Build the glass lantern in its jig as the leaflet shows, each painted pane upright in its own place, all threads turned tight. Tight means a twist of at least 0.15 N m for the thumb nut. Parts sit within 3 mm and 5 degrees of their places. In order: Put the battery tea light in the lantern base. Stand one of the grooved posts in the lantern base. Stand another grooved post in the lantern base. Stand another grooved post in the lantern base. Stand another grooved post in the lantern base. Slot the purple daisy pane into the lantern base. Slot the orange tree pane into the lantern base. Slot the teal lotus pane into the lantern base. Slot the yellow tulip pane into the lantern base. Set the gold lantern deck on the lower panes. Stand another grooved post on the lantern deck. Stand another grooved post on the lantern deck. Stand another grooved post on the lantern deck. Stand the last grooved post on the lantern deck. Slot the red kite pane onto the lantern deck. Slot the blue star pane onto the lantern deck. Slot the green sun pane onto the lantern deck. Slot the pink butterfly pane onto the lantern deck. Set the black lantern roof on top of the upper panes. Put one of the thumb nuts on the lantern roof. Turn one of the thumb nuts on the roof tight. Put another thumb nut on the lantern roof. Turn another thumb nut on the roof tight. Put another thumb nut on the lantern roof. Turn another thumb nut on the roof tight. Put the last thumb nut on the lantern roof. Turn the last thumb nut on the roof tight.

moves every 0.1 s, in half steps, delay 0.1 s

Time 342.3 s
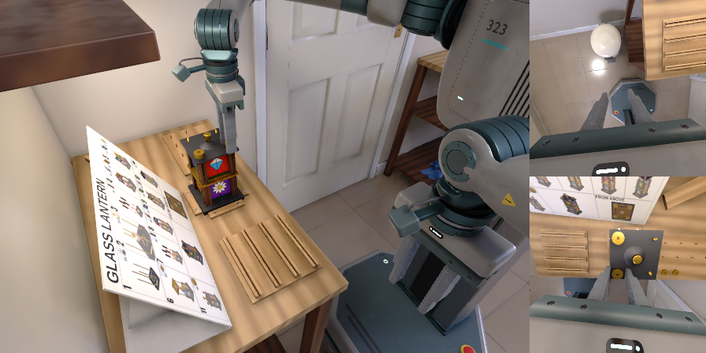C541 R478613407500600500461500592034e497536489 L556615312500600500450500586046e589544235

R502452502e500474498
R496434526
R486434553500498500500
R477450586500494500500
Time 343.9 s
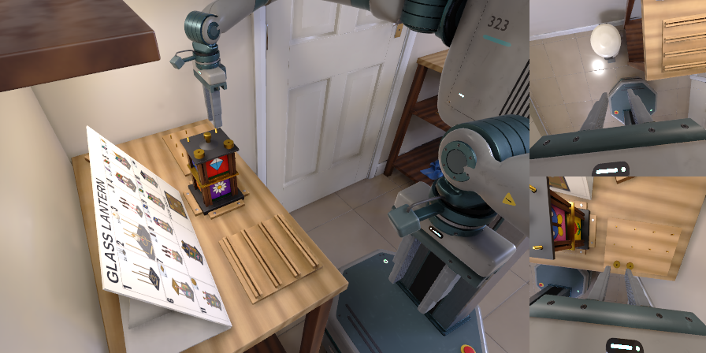C541 R462631460501600500451501587034e521542518 L556615312500600500450500586046e589543234

R491570539
R496560520
R499550508
R502532502
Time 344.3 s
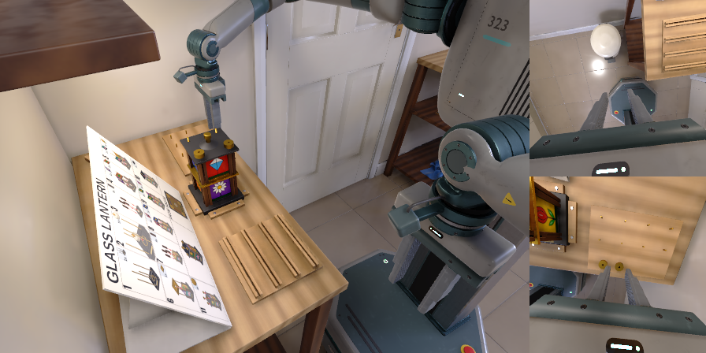C541 R460643467500600500450500586034e521544517 L556615312500600500450500586046e589543234

hold
hold
R502498500
hold
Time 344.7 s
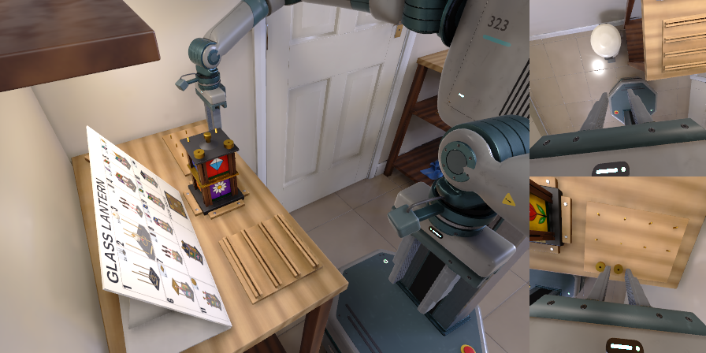C541 R460646467500600500450500586034e520545517 L556615312500600500450501586046e589543234

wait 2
R504514500
R504528504
R504540504
R504538502
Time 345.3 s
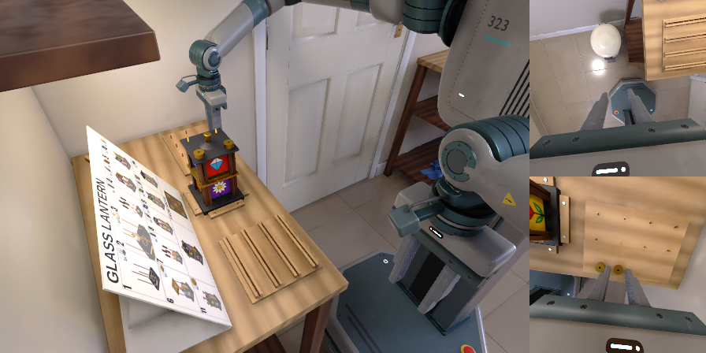C541 R460649468500600500450500586034e520546516 L556615312500600500450500586046e589543234

R504526500
hold
hold
hold
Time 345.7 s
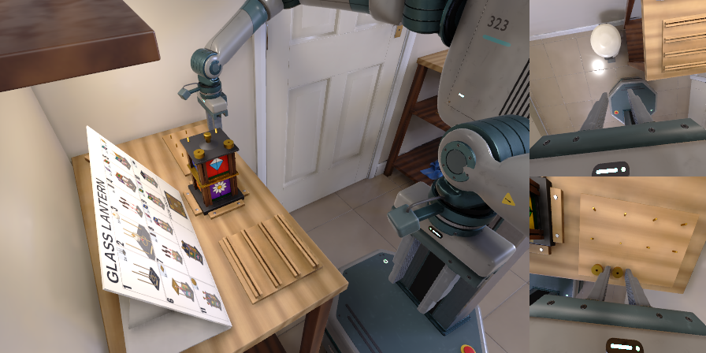C541 R460654468500600500450500586034e519547515 L556615312500600500450501586046e589543234

R502498498500500500483
hold
hold
hold
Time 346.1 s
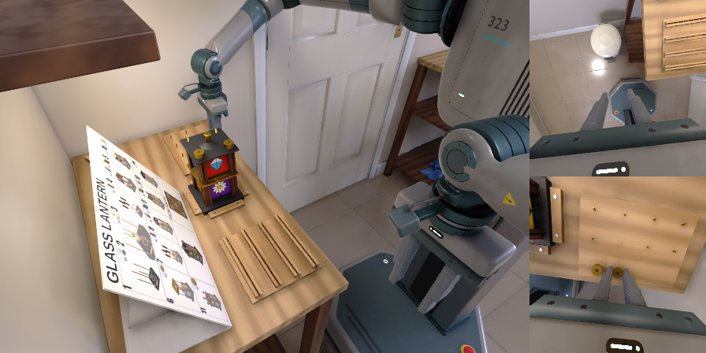C541 R460654468500600500450500586023e519547515 L556615312500600500450501586046e589543234

hold
R502498500500500500490
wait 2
R502476498
R502452496e505482506
R501418488
R500398476
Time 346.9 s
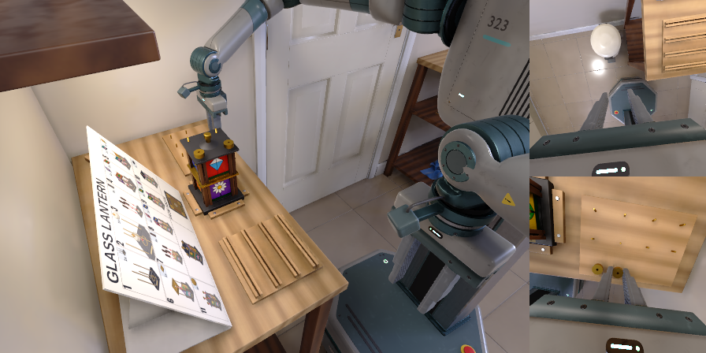C541 R460650468500600500450500586023e520545516 L556615312500600500450501586046e589543234

R498388456
R495390437
R490394423
R491396415
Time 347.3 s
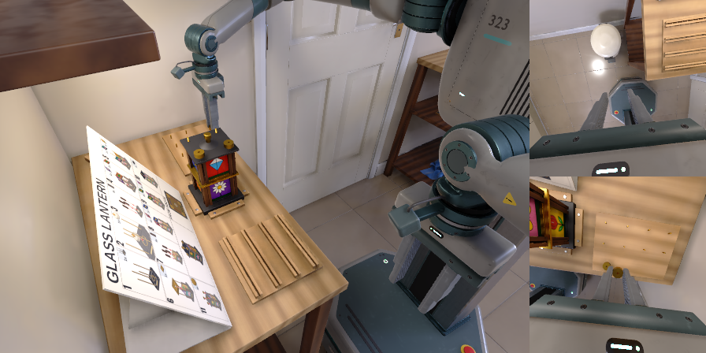C541 R459632460500600500450500586023e519541515 L556615312500600500450501586046e589543234

R491398413e455472456 Le500500498
R491398411
R491402409
R490410403
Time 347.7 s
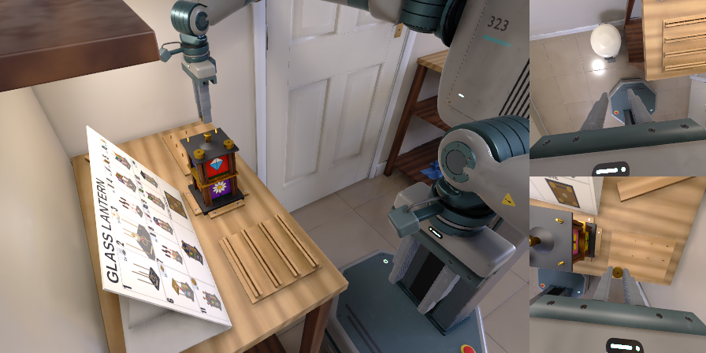C541 R457615446500600500450500586023e511537508 L556615312500600500450501586046e589543234

R489432393
R488454383
R488478383
R489492395
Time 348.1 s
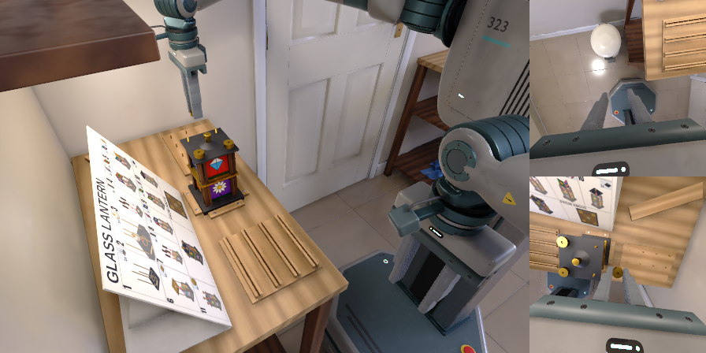C541 R454605428500600500450500586023e501533495 L556615312500600500450501586046e589543235

R493502419e459494434
R496510446e474498456
R498516470e484500473
R501520488
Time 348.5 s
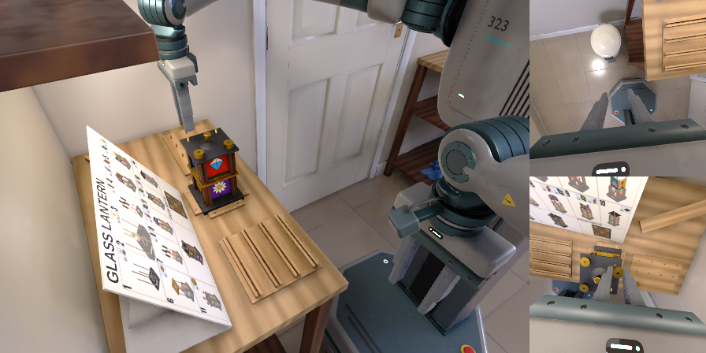C541 R452605415500600501450500586023e496532487 L556615312500600500450500586046e589543235

hold
R502506498
hold
hold
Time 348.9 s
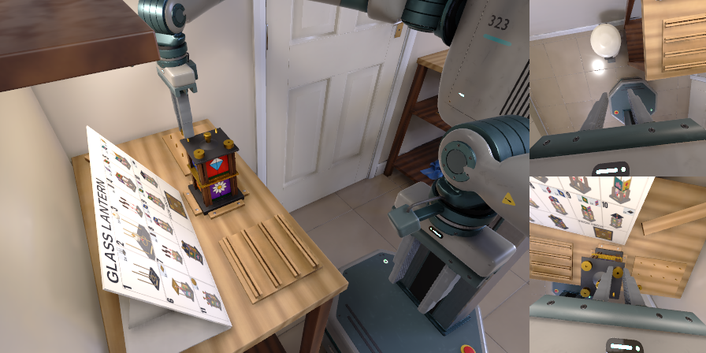C541 R452608414500600500450500586023e496533486 L556615312500600500450501586046e589543235

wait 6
R504500500
R504502500
R504506502
R504508502
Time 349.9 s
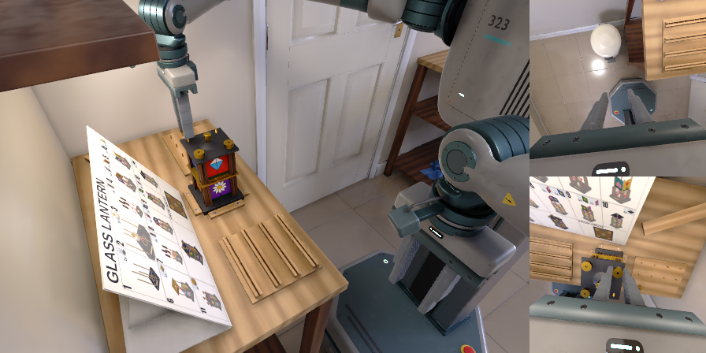C541 R452608414500600500450500586023e496533486 L556615312500600500450500586046e589543235

R504510500
R504510500
R502510498
R502508498
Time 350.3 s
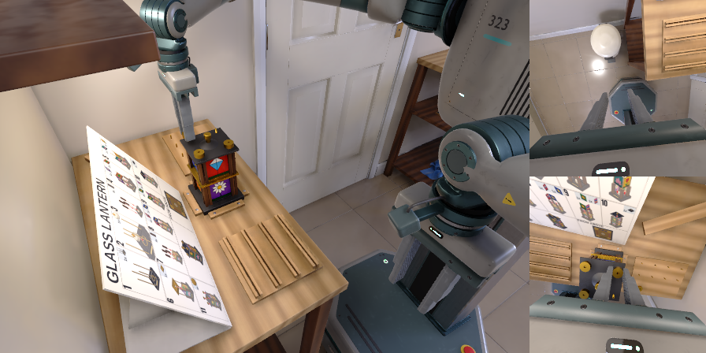C541 R452610414500600500450500586023e496534487 L556615312500600500450500586046e589543235

R502506498
hold
hold
R504500500500542500500
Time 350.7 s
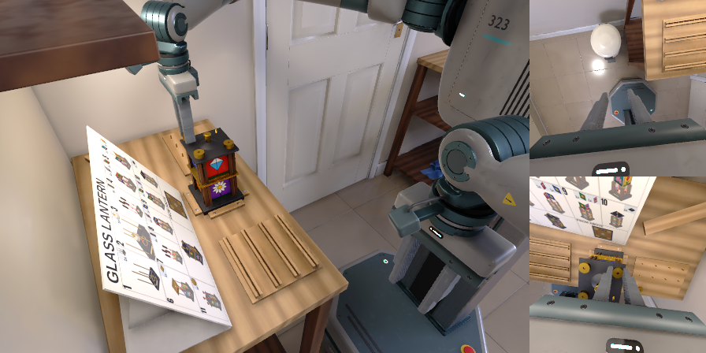C541 R452612414500600500450500586023e496534486 L556615312500600500450500586046e589543235

R504500500500584500500
R504500500500616500500e497500494
R504500500500628500500
R502500500500632500500
